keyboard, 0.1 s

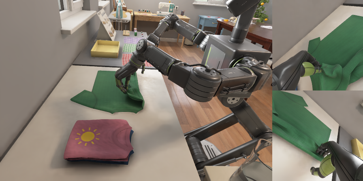R 41 473 1006, 14 99 1, -99 14 -4, 52, tips 15 13 124, 21 80 125, 5 81 125, -13 81 122, -28 83 109. L -22 422 712, 13 99 0, 99 -13 3, 0, tips 15 -43 126, 20 -56 127, 3 -50 126, -12 -47 122, -28 -49 109. Base. Camera 495, 4 52 85, 100 -7 0

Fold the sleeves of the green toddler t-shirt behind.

L> a5 f7 s1 l1
